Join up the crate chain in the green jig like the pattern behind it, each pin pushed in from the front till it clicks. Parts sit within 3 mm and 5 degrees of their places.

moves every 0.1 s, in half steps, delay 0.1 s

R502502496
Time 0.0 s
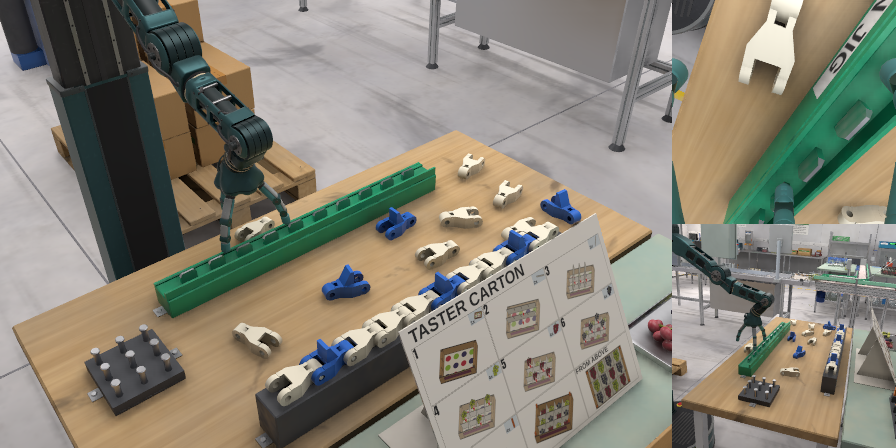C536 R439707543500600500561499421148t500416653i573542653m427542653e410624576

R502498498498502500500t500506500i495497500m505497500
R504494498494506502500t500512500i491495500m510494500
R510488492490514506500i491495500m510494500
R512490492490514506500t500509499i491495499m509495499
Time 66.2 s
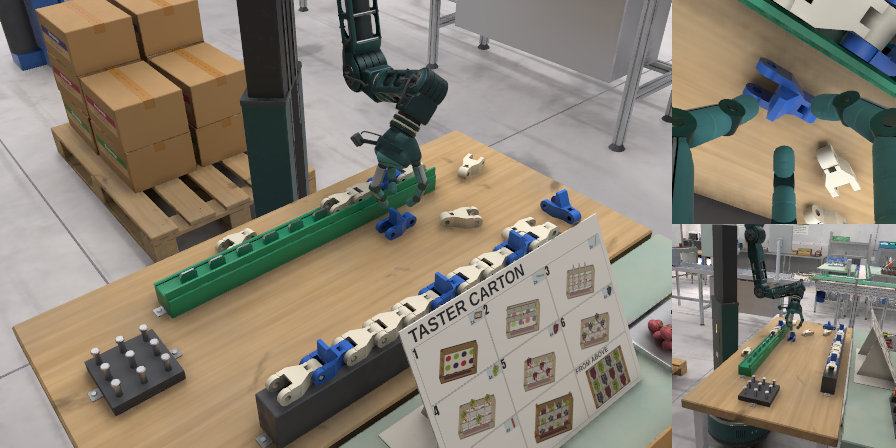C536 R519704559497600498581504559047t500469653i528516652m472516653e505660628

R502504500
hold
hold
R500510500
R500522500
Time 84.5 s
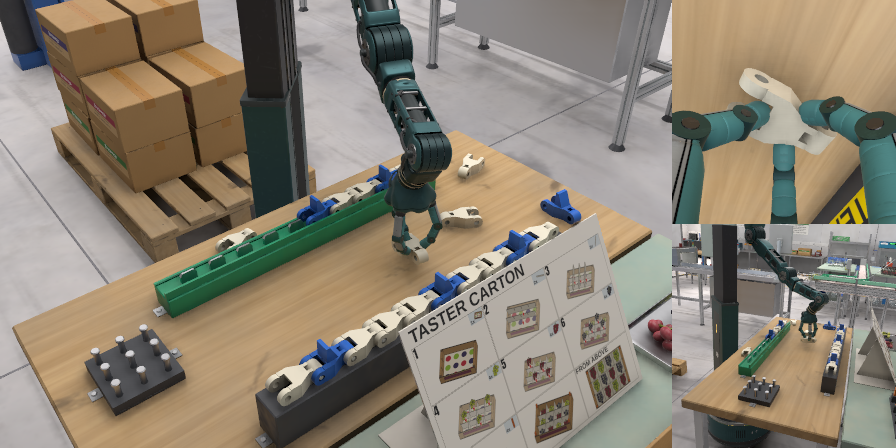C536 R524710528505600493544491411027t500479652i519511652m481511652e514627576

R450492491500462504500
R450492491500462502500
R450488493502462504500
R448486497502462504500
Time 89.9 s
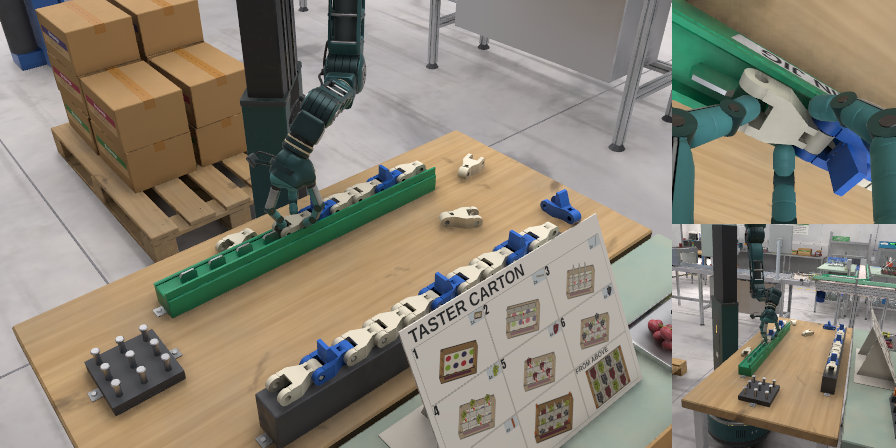C536 R464706547497600498580504560042t500470652i526515652m476514651e493659622

R502490500
R502474498500502500500
R502456494500504500500m502499500
R506454488500512498500m505497499
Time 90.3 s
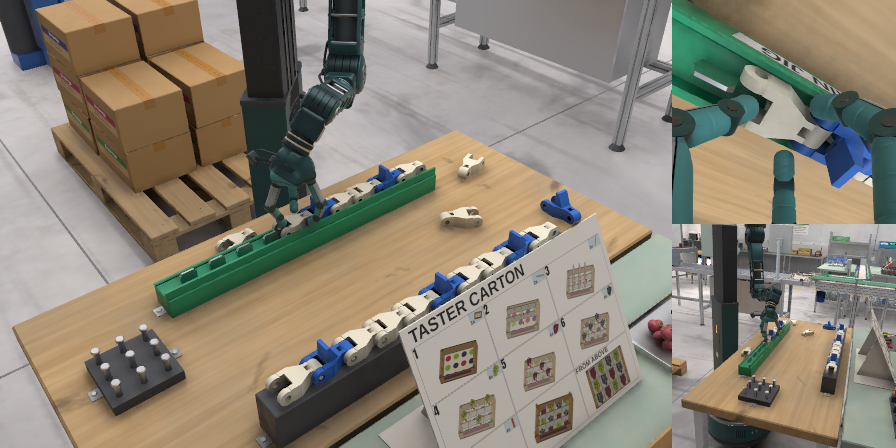C536 R465704546497600498580504560050t500469652i527516652m467519653e493659622

R512468480502522498500
R519486470502530498500m504498500
R523500465502536498500
R527508465500540498500
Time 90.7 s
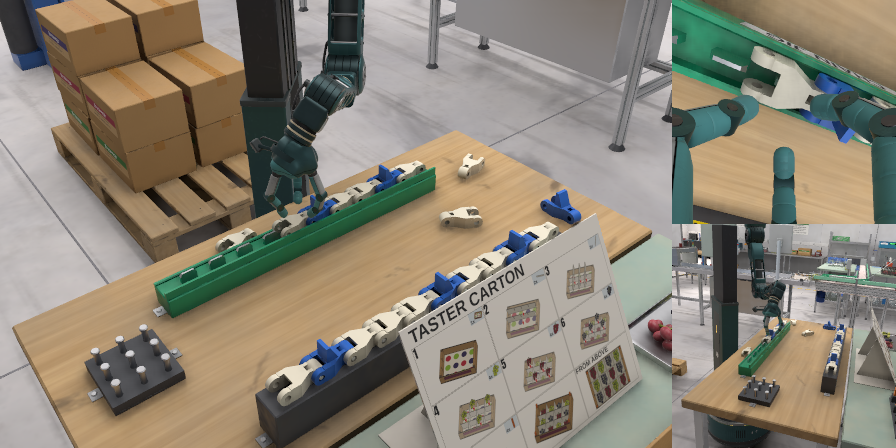C536 R467697543498600499588502548047t500469652i527516652m472516652e493657615

R529510467500540498500
R529512473500538498500
R531512477500538498500
R533514479500538498500
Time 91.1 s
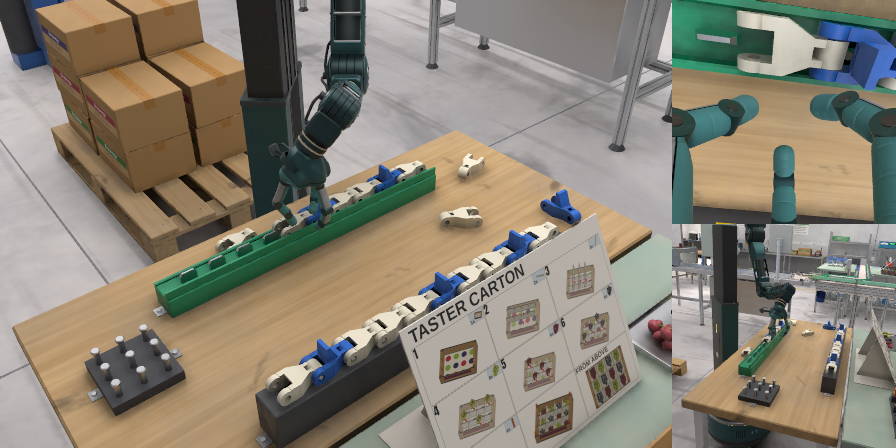C536 R473699536499600499598501522046t500469652i527516652m473516653e495653605

R533514479500538498500
R532516483500538498500
R534516485500540498500
R536516487500540498500
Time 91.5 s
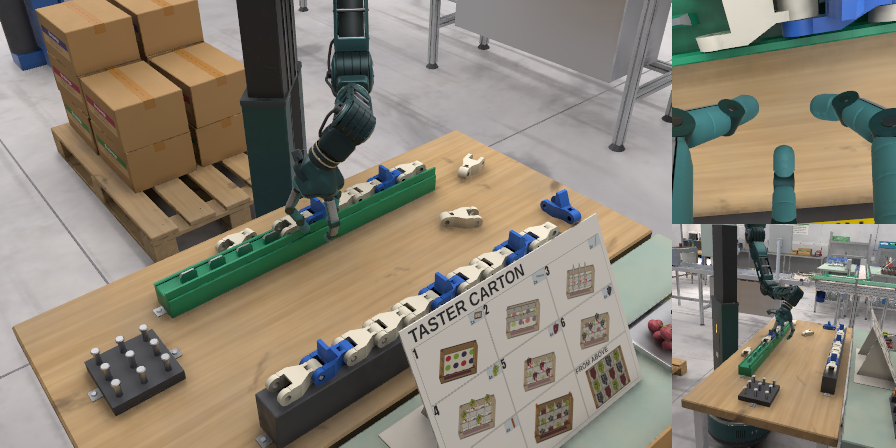C536 R479701532500600499600500497046t500469652i527516652m473516653e497649597

R536516489500540498500
R536518493500538496500
R534518495498538496500
R534518495498538498500
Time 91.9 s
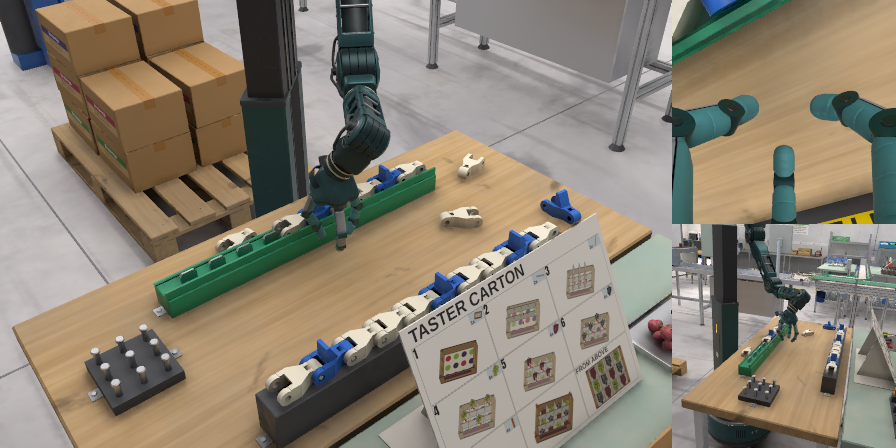C536 R487706529501600499594498466046t500469652i527516652m473516653e500643589

R536516495500538498500
R538516499500538498500
R538516499500540498500
R538514501500540498500
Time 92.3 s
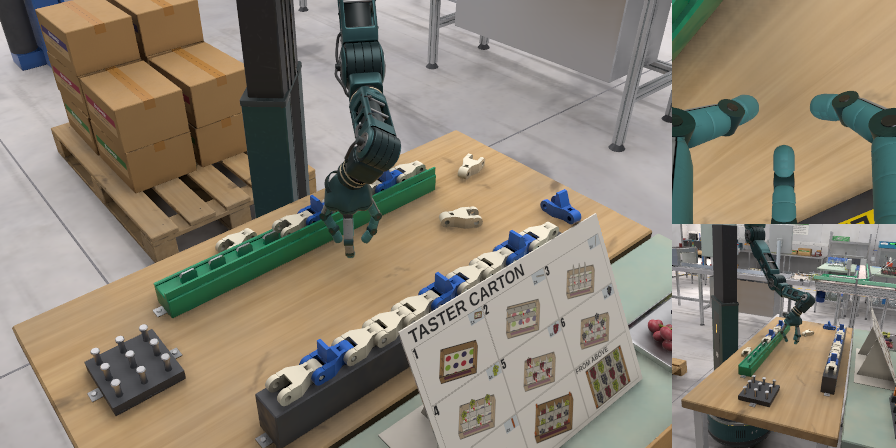C536 R495709528502600498581497442046t500469652i527516652m473516653e502638584

R536512501500538498500
R534512505500536498500
R536510505500538498500
R538510507498538498500
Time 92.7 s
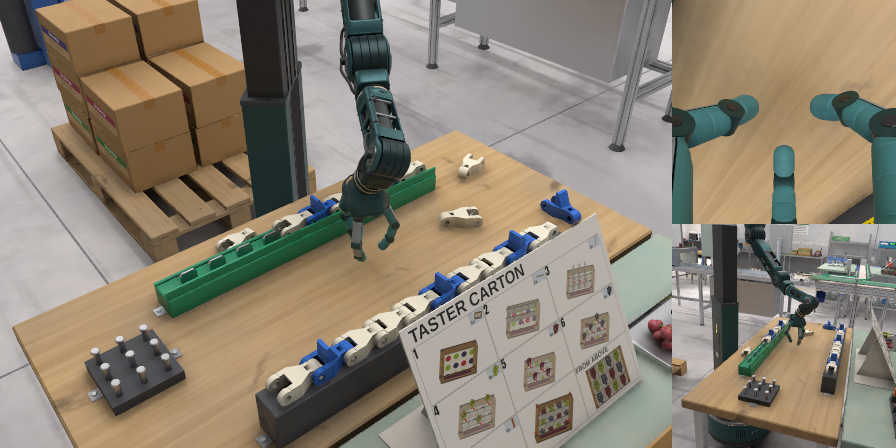C536 R502712529503600497562496421046t500469652i527516652m473516653e505633579

R538508509498538498500
R536508511500538498500
R536506509500540498500
R538506509500540500500
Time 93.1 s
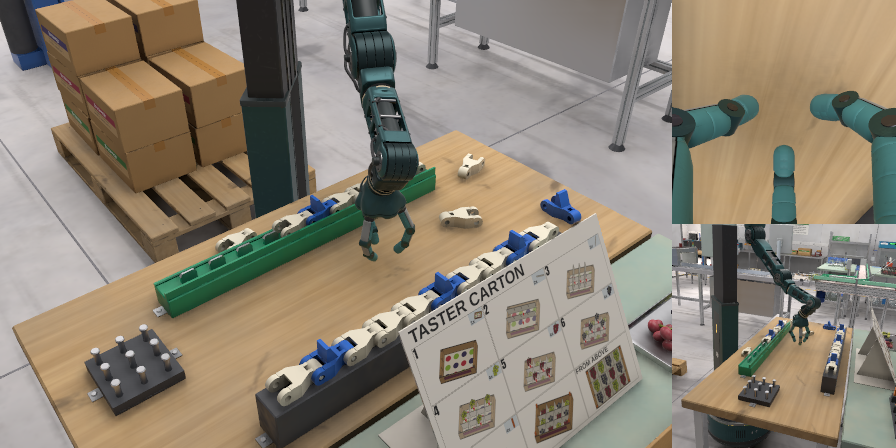C536 R510714530502600496538495408046t500469652i527516652m473516653e507630577

R536506511502538500500
R536504511502536498500
R536502509500538498500
R536502511500538498500
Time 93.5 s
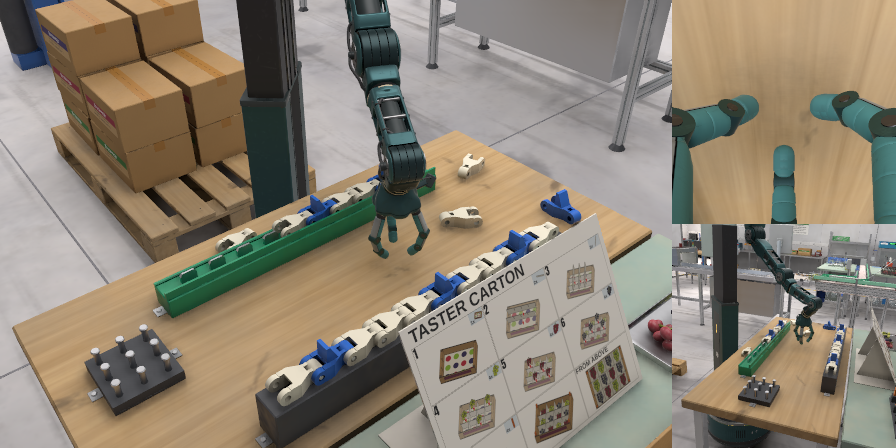C536 R518715532501600496511496401046t500469652i527516652m473516653e509629576

R538502513502538498500
R536502515502538498500
R536498513502538498500
R534498517502538498500
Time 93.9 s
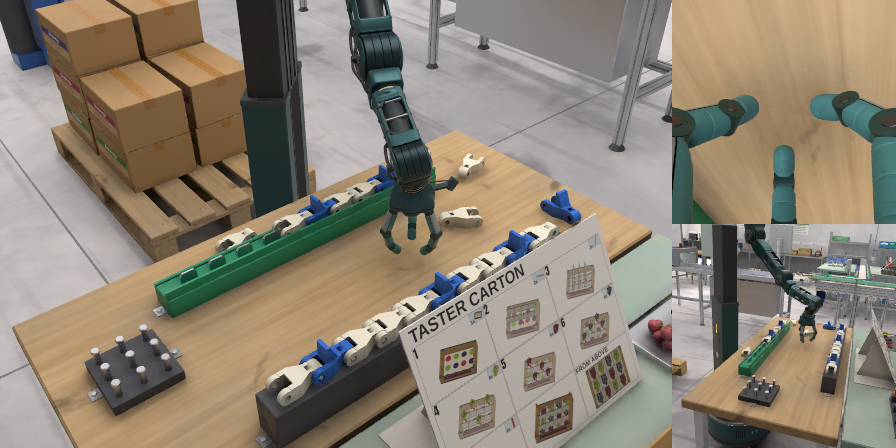C536 R526716535501600496483497402046t500469652i527516652m473516653e510633580

R534496517502538500500
R534494521502538500500
R533492523502538498500
R531490525502540498500
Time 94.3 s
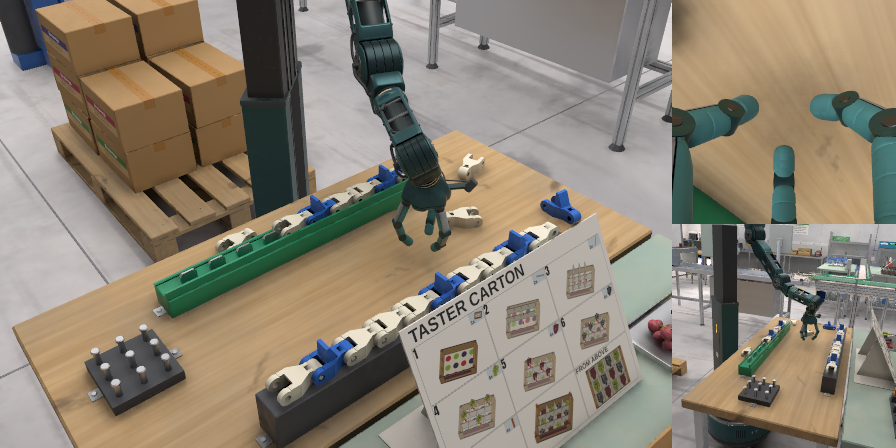C536 R533715538500600498457498410046t500469652i527516652m473516653e511639586

R529488527502540498500
R529486529502538498500
R529486529502538498500
R527484531502538498500
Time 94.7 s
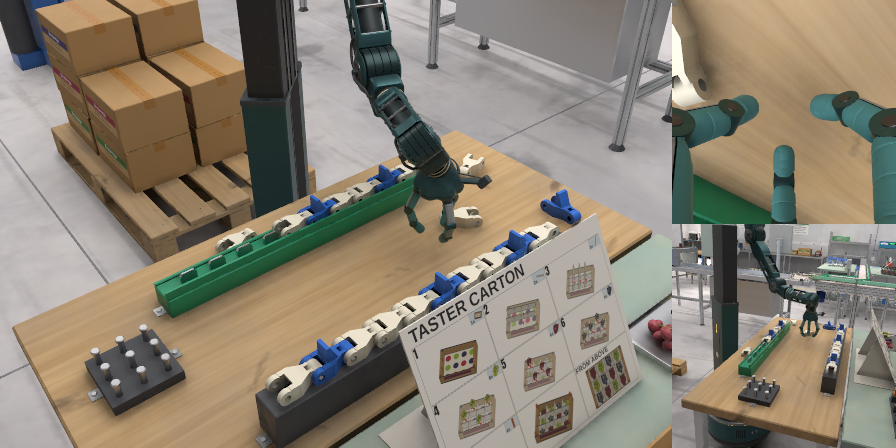C536 R539712544501600499433500426046t500469652i527516652m473516653e510646595

R527484533502538498500
R529486535502540498500
R529486537502540498500
R527486537502540498500
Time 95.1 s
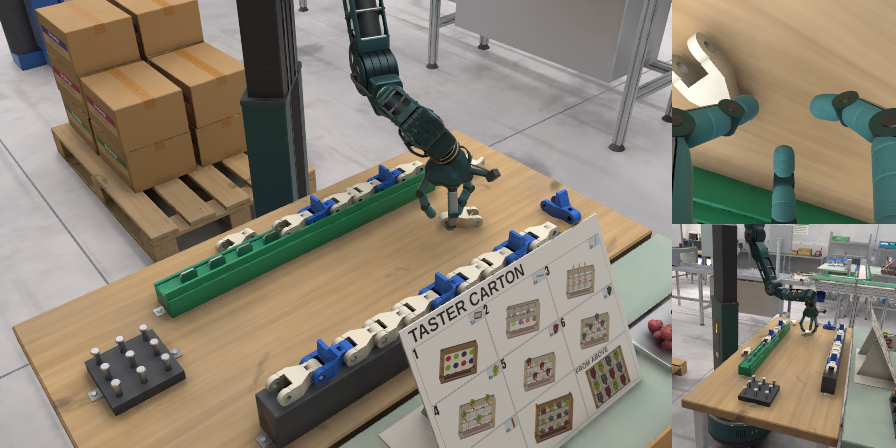C536 R545709549502600500417501444046t500469652i527516652m473516653e509652604

R527486537502538498500
R527488537502538498500
R525490535502536498500
R521492531502530498500
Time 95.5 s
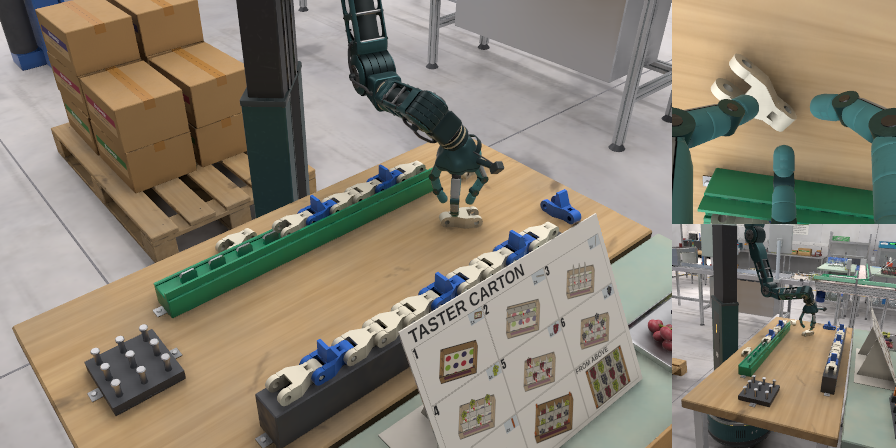C536 R551706558503600500404503473046t500469652i527516652m473516653e509656614

R515494522502522498500
R510496512500512500500
R504498504500506500500
hold
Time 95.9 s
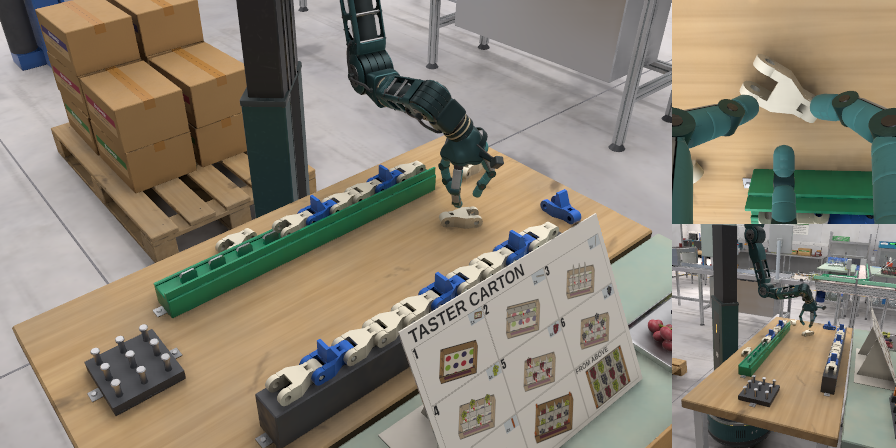C536 R555705563504600501401504489046t500469652i527516652m473516653e508658620

hold
R498510500
R498522500
R498540500
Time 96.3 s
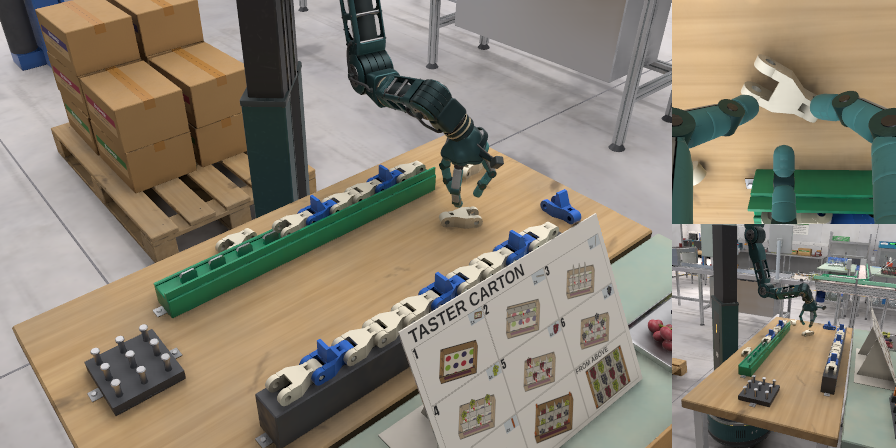C536 R555705563504600501401504491046t500469652i527516652m473516653e508658620

R498550500498498500500
R498548500
R498536500
R500522500
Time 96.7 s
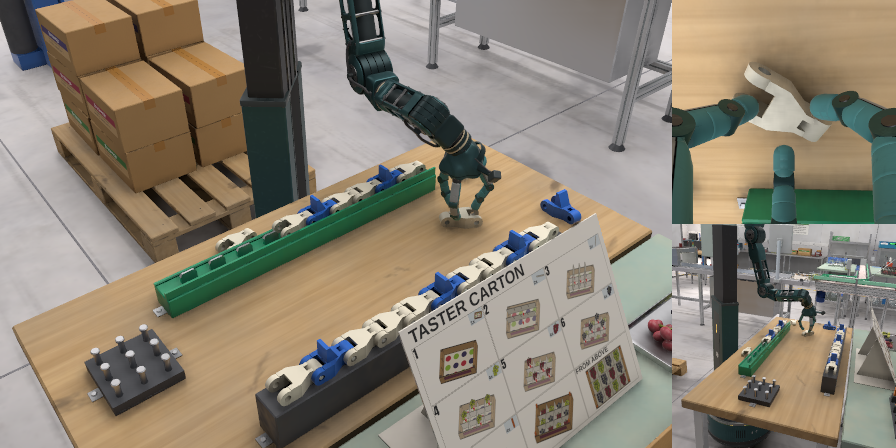C536 R554714563504600500401504490046t500469652i527516652m473516653e507659621

R500510500
hold
R500500500
Rt500502500i498499500m503498500
Rt500504500i496498500m505497500
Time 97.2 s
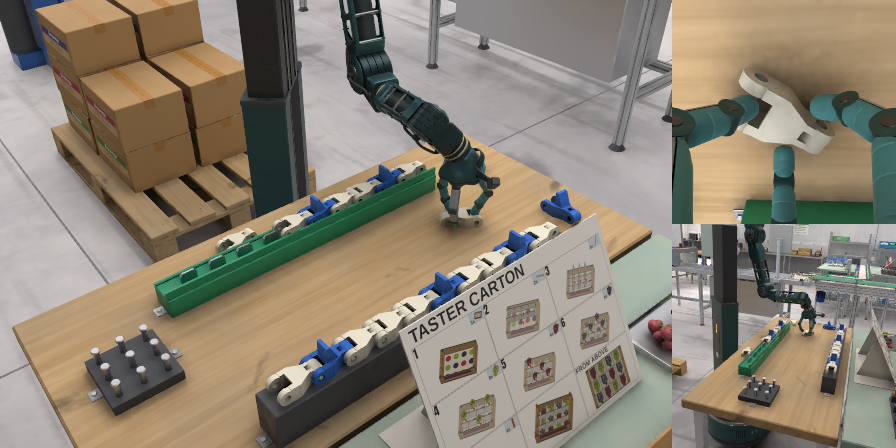C536 R554717563504600500401504490046t500469652i527516652m473516653e507659621

hold
Rt500504500i496498500m505497500
Rt500504500i496498500m505497500
Ri496498500m505497500
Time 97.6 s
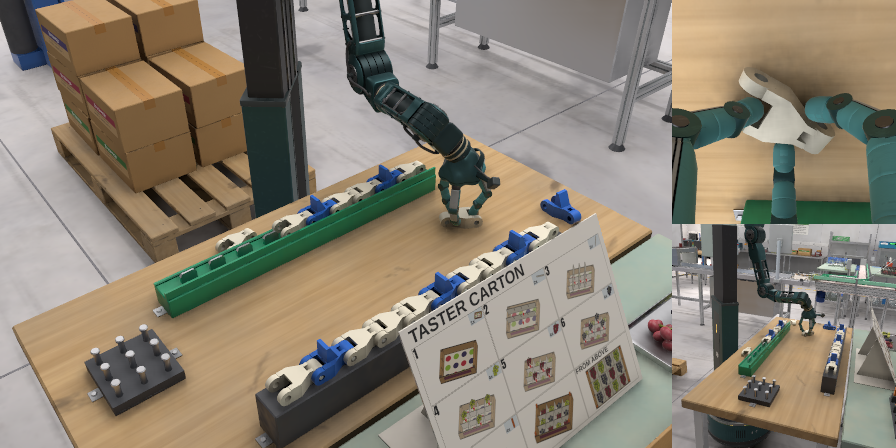C536 R554717563504600500401504490036t500474652i523514652m478513653e507659621

Rt500504500i496498500m505497499
Rt500504500i496498500m502499499
Rt500501500i497498499m504498499
Rt500506497i491495495m510494495
Rt500510495i486492493m516491492
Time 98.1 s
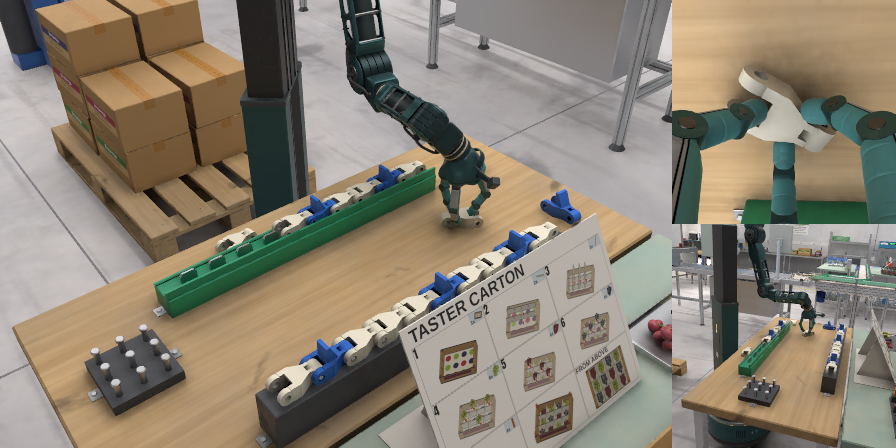C536 R554717563504600500401504490030t500476653i521512653m481511653e507659621

Rt500508496i489494495m512493494
hold
hold
R500494500
R500484500
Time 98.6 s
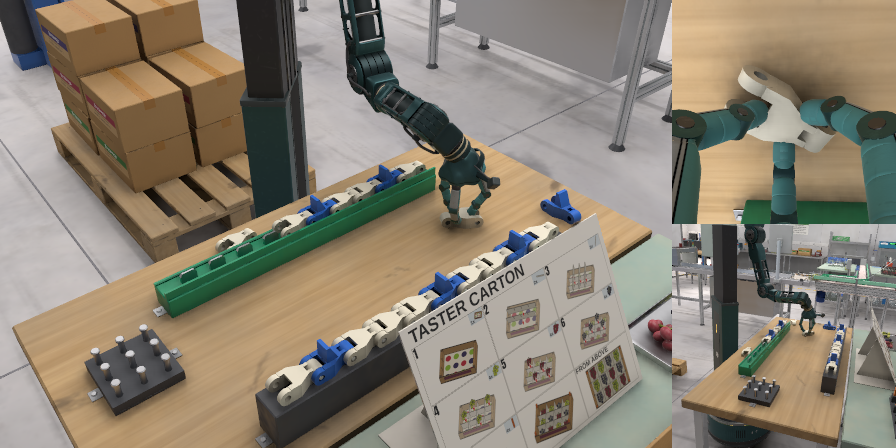C536 R554717563504600500401504490028t500477651i520511652m482510652e507659621

R498466498
R496454494500496502500
R490458484500486502500
R485472474500476502500
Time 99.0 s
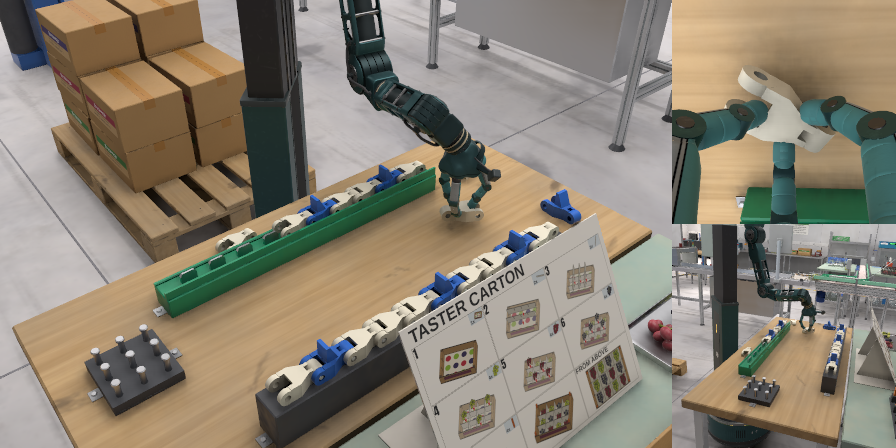C536 R554711562504600500401504489028t500477651i520511652m482510652e507658620

R479488463498468502500
R475500457498464502500
R473506455498462504500
R473506455498462504500
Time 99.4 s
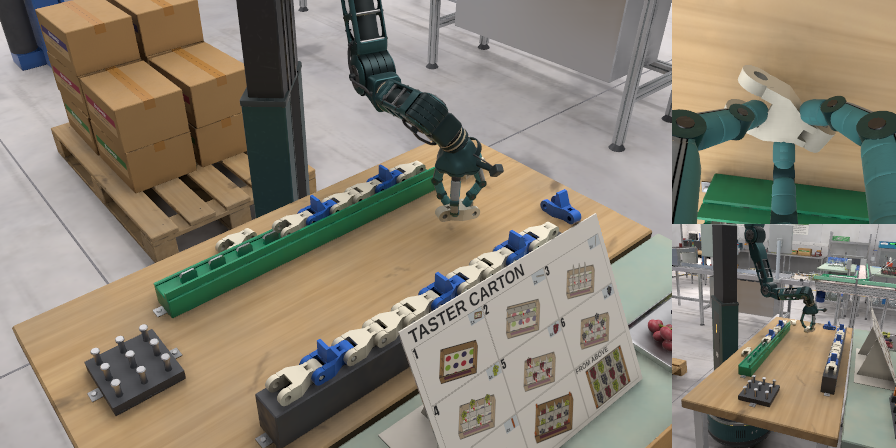C536 R550708555503600499405502468028t500477651i520511652m482510652e509655612

R473504457498462504500
R471504457498462504500
R471504459498462504500
R469504459498462502500
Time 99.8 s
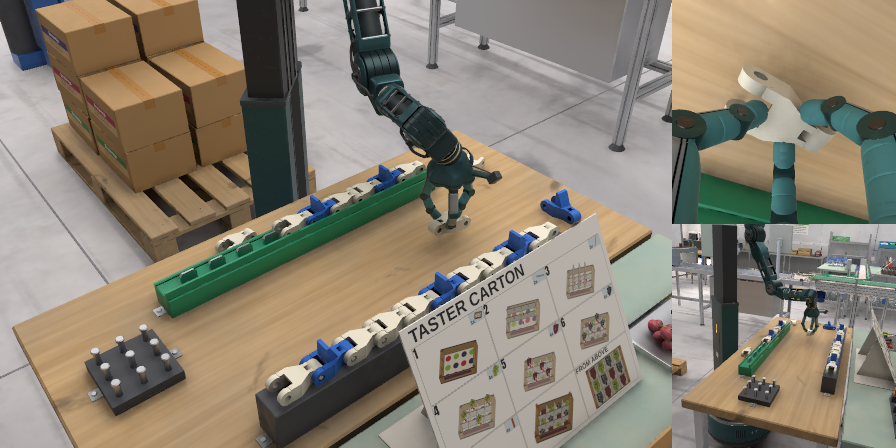C536 R544709546500600498418499443028t500477651i520511652m482510652e510650600

R469504459498460502500
R469502461498460504500
R467502465498460504500t500508497i489493495m512493494
R467502467496462504500t500507497i490494495
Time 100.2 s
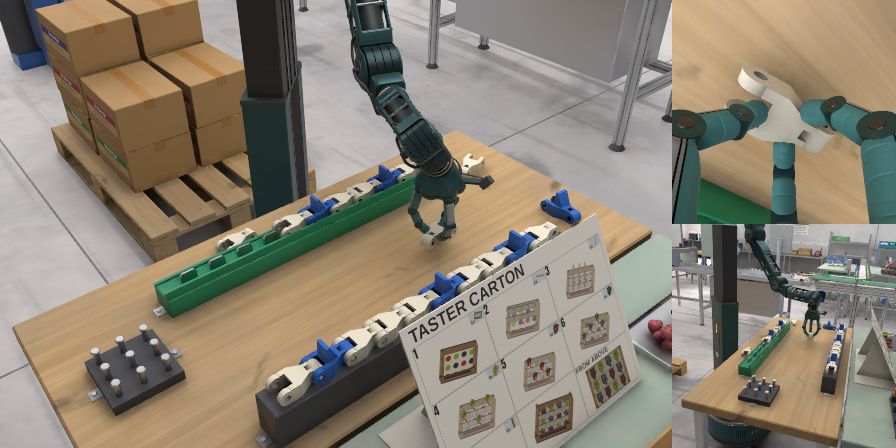C536 R537710538499600497437497422028t500477651i520511652m482510652e511642589

R465500471496460502500
R463498473496460502500t500508497i489493495
R463498477498462502500i490494495
R464500479498464502500i489494495
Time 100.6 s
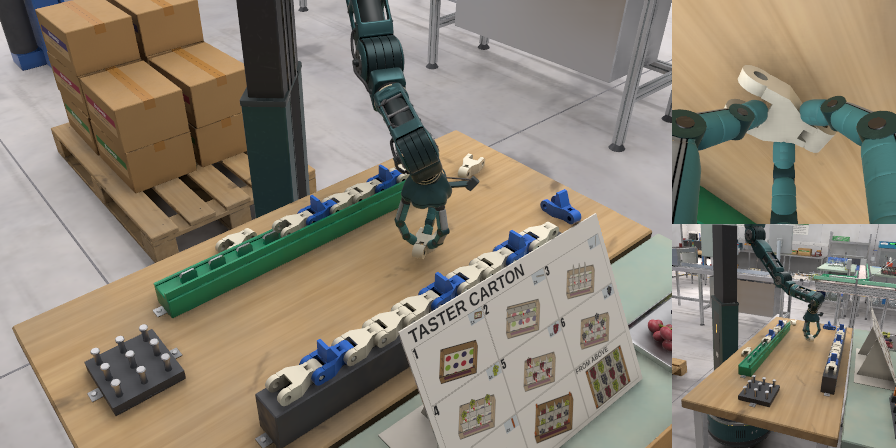C536 R530710532499600494462494408028t500477651i520511652m482510652e511634581

R462498481496462502500t500507497
R460498483496460504500
R460496485498460504500i490494495
R460496487498462502500t500508497i489494495m512492494
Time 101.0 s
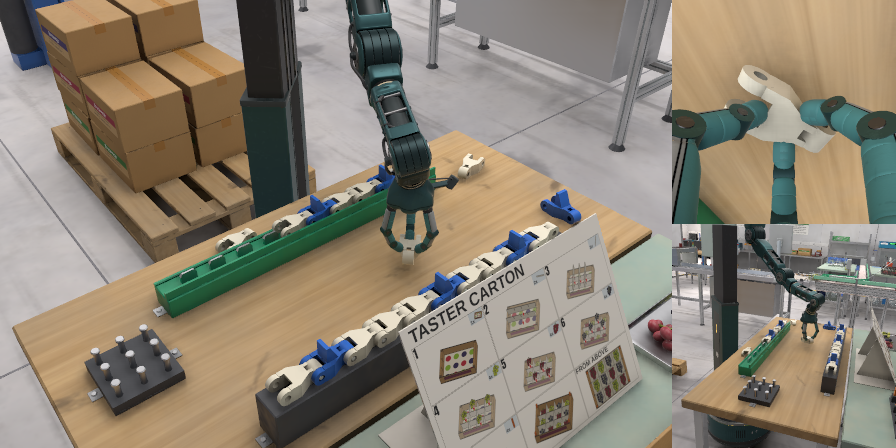C536 R522710527499600492488492401028t500477651i520511652m482510652e509629576

R458496487498462502500i490494495m511493494
R456496489500462502500
R458492489500462502500
R458492491500462502500
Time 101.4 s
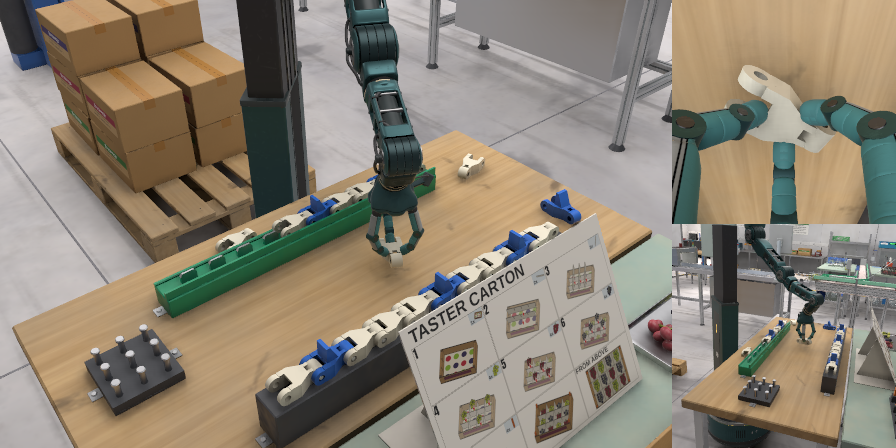C536 R513709525501600491516491402027t500477651i520511652m482510652e507625573

R458492493500460504500
R456490493502460504500
R458490493502462504500
R458488493502462502500
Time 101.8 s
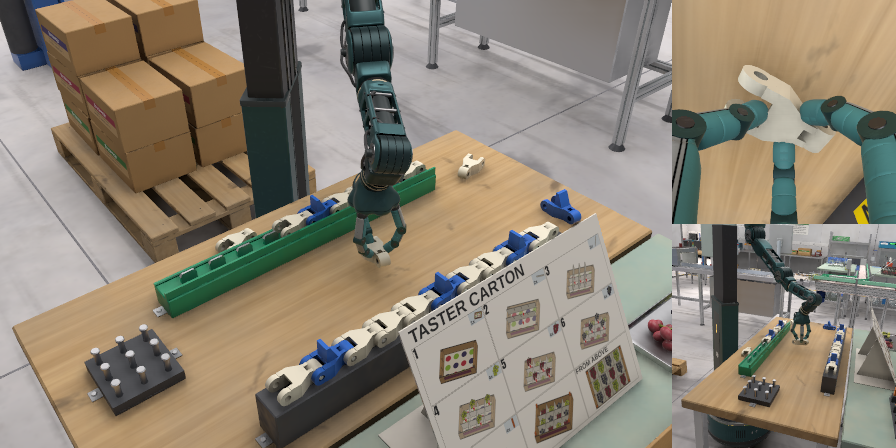C536 R505708523501600491540492409027t500477651i520511652m482510652e505627574

R456490497502460502500
R456486497500460502500
R458486501500462504500
R460484503502462504500
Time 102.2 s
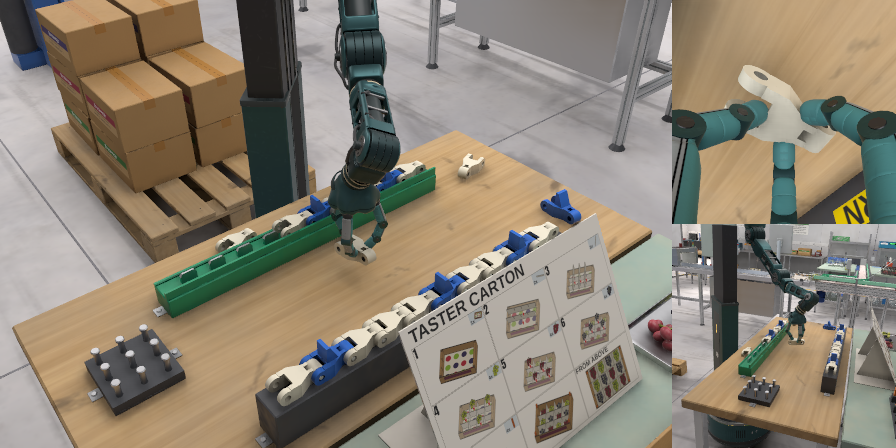C536 R495705522502600493567493426027t500477651i520511652m482510652e502631577

R460484503502462504500
R458482503502462504500
R458482507500462504500
R458482507500460504500m511493495
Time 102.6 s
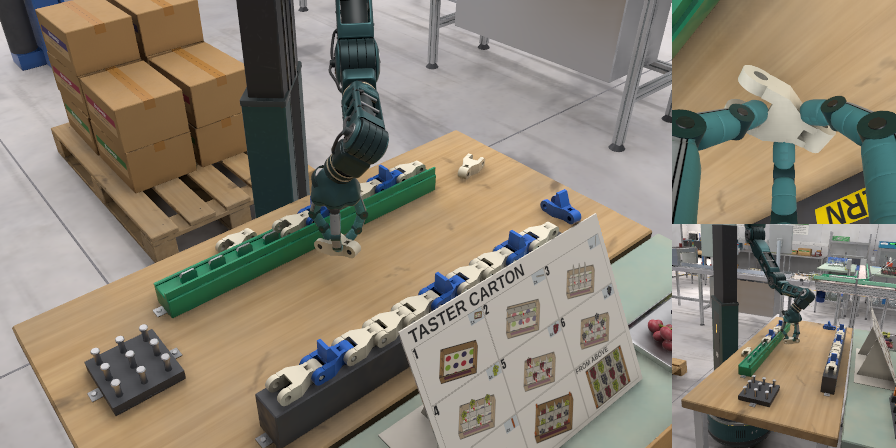C536 R486702522501600495585496447027t500477651i520511652m482510652e499636581

R458482509502460504500
R458482509502460504500
R460484511502460502500m511493495
R460484513502462502500m511493495
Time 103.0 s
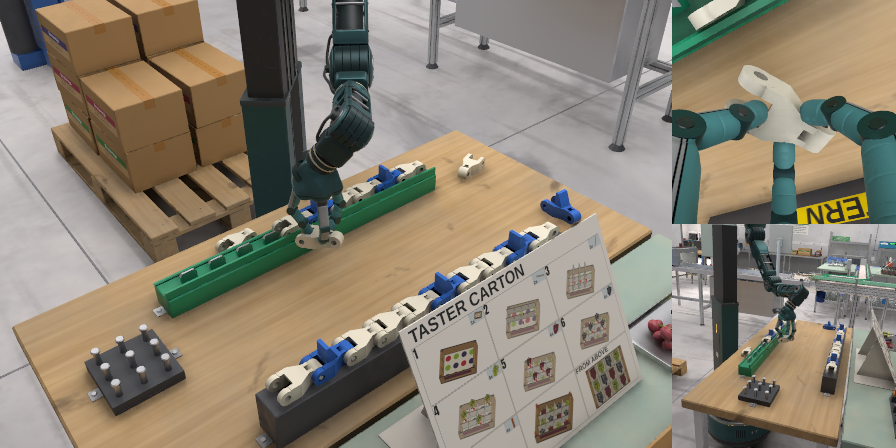C536 R478698524500600496596499473028t500477651i520511652m482510652e496642587

R460486515502462504500m511492495
R460488515500460504500m511492495
R462490515500460504500m511492495
R462490517500462504500i489493495m512492494
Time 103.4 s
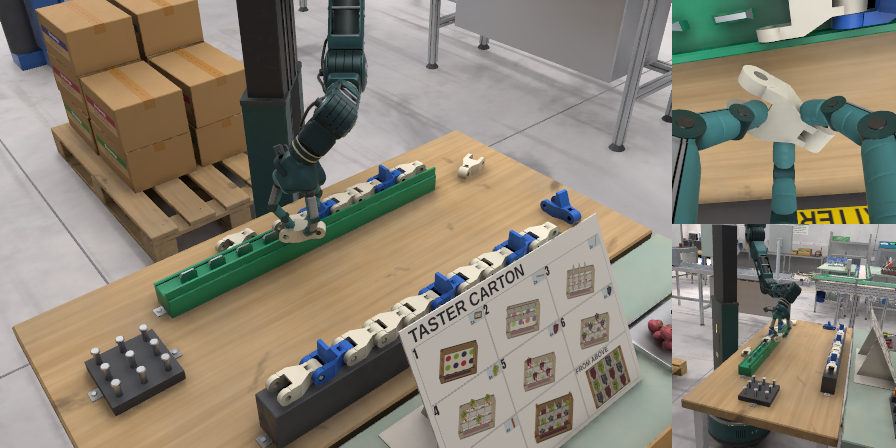C536 R469695527499600497600501501028t500477651i520511652m482510652e493647594

R464494519502462504500i490494495m511492494
R464498519502462502500m511492494
R466502519500462502500m511492494
R465506521500462502500i489493495m511492494
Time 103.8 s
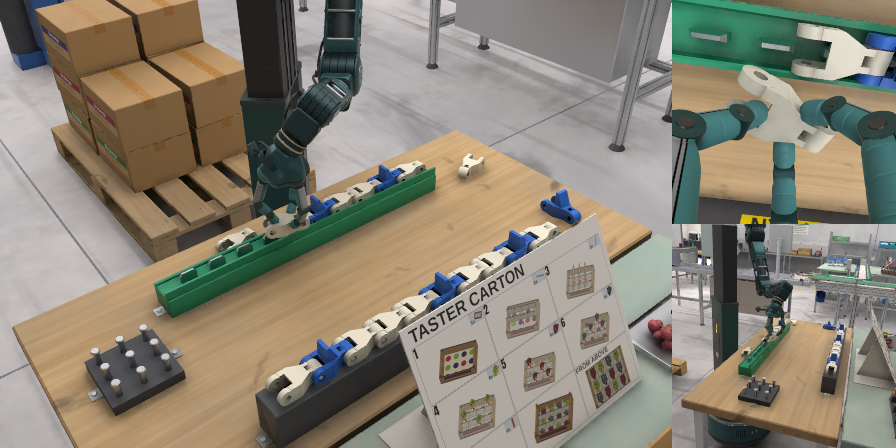C536 R461694531498600498596503529027t500477651i520511652m482510652e490651600

R465510523500462502500i490494496m511492495
R467512521500464502500t500509497i488493495m512491494
R476510517500472502500t500508497i489493495m511492494
R484506512500482502500i490494495m511492494
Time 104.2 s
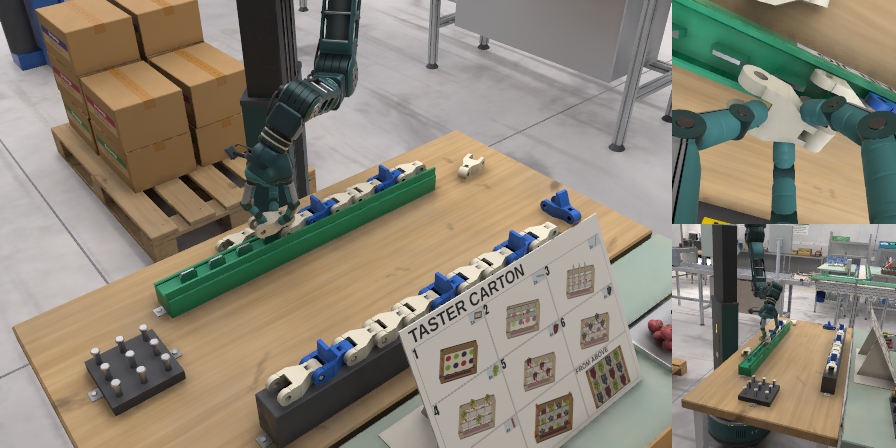C536 R454696535497600497584504554027t500477651i520511652m482510652e488654608

Ri490494495m511492494
R498500502500498500500m511492494
R500500500m511492495
Rm510492495
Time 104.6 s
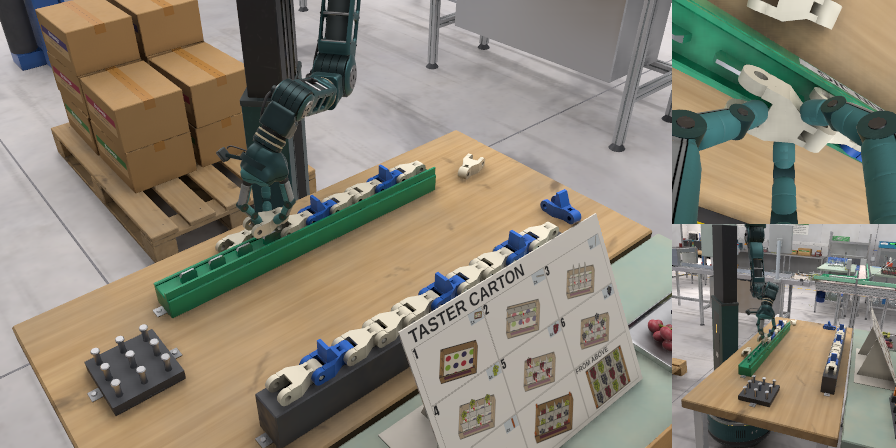C536 R452696536497600497580505560027t500477652i520511652m482510652e487655610

Rm510492495
R502502502m511492494
R502506502m511492494
R504508504500498498500m511492494
R504508504m511492495
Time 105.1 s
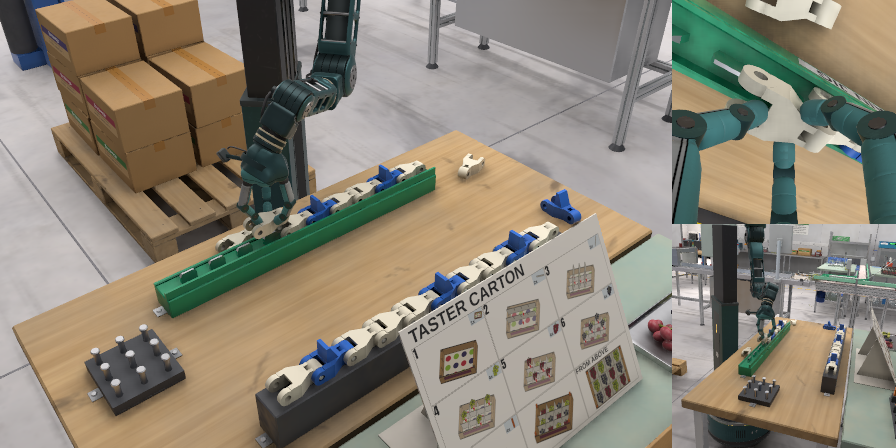C536 R452697536497600497580504560027t500477652i520511652m482510652e487655610

R502508502m510492495
R500510500m510492495
R500518500m511492494
R500524500m511492494
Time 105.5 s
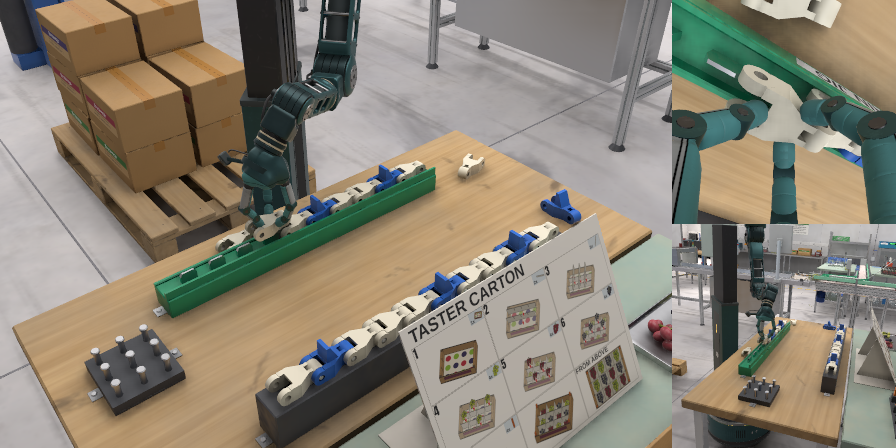C536 R452699537498600497579504561028t500477652i520511652m482510652e487655611

R500528502m511492494
R500528502m511492495
R500522502m510492495
R500514500m510492495
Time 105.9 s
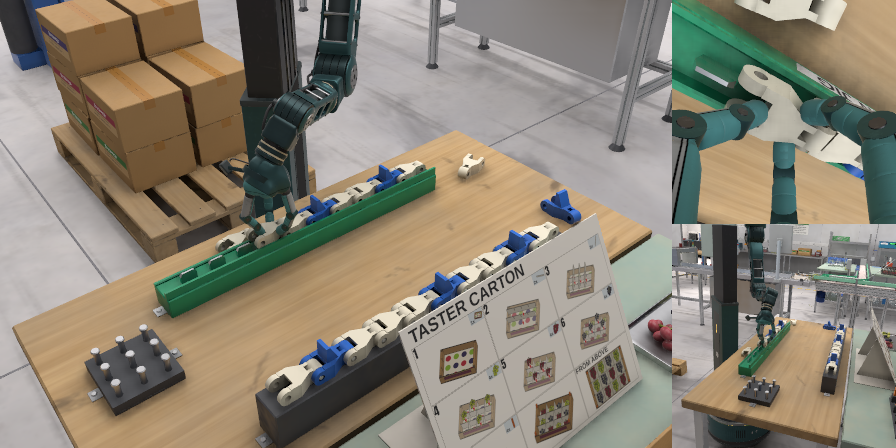C536 R452705537498600497579504561027t500477652i520511652m482510652e488656612

Ri490494496m511492494
Rm511492494
Ri490493496m511491494
Ri490494496m510492495
Rt500506498i493495497m508494496
Rt500502499i497498499m503498499
Rt500499500i501500500m499500500
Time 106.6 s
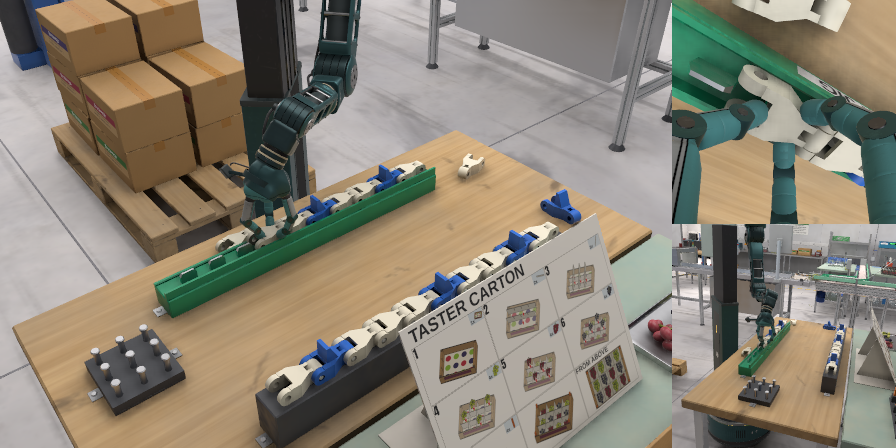C536 R452706537498600497579504561028t500477652i520511652m482510652e488656612

Rt500499500i501501500
Rt500498500i502501500m498501500
Rt500498500i502501500m498501500
Rt500494500i506503500m493504500
Rt500494500i507504500m490506500
Rt500496500i508505501m489506500
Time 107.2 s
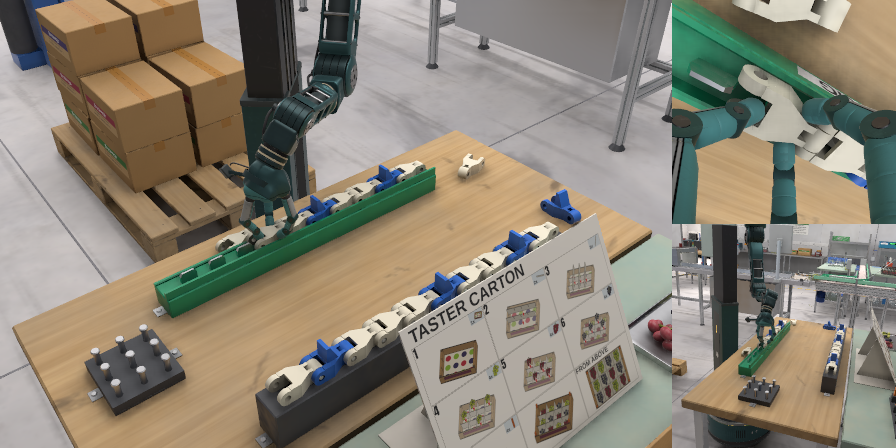C536 R452706537498600497579504561032t500474652i521512652m481511652e488656612

Ri508505502m489506501
Ri507504501m492505501
R502496500i506503501
R502484500i501500500
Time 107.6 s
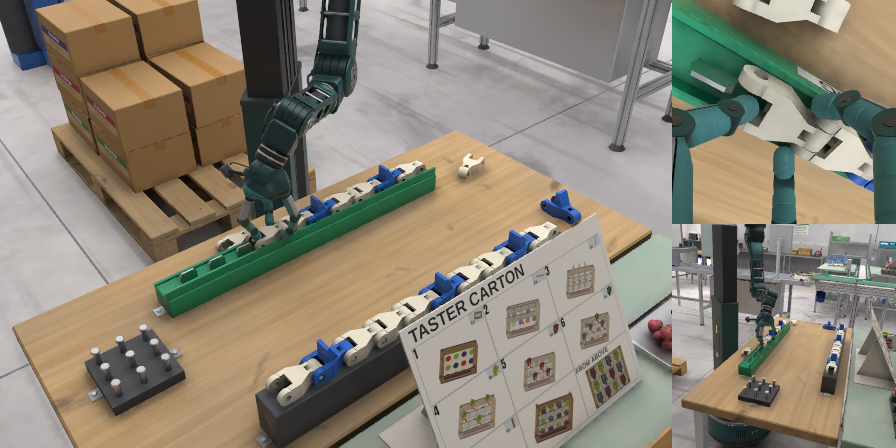C536 R452706537498600497579504561048t500469652i530517653m472516651e488656612

R504464498500502498500i497498500m499500501
R510450498500506496500m503498501
R526458497500514494500i496498500m505497500
R544474497500524490500t500499501
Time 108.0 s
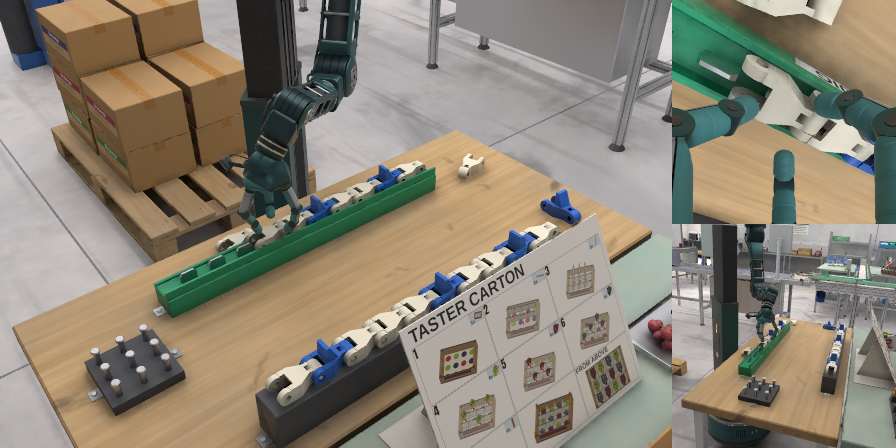C536 R453700537499600497580502560051t500469652i529517653m469518653e487655611

R558490495500530486500
R564500496498534484500
R566506498498534484500
R566508500498534484500
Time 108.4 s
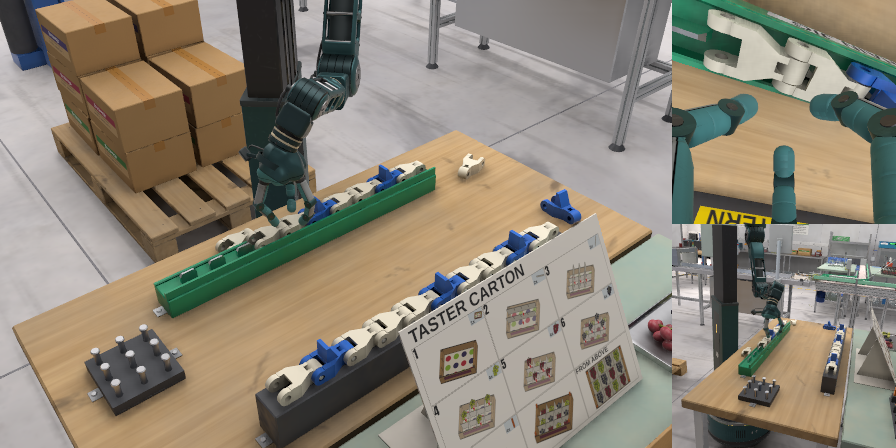C536 R465697536507600496591495542047t500468653i527516653m473516652e490655609

R568510502500534484500
R568510504500534484500
R568512506498534484500
R570514508498534484500
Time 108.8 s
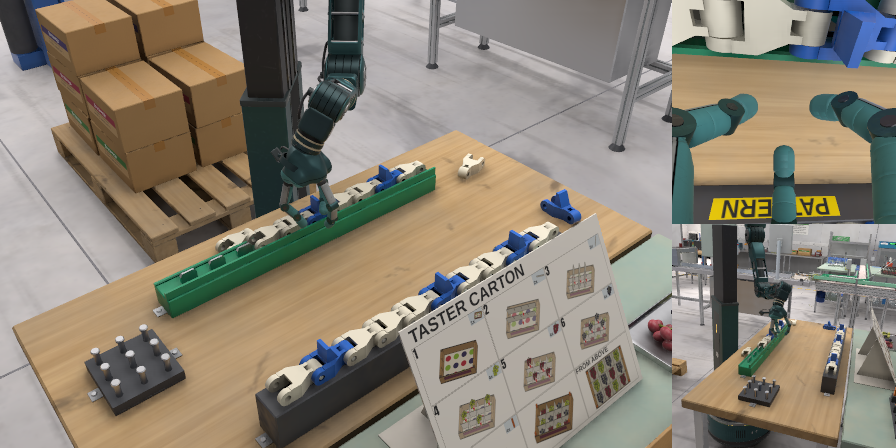C536 R477698536516598492597486522046t500468653i527516653m473516652e493655608

R570516510498534484500
R568516510498534484500
R568516512498534484500
R570516514498536484500
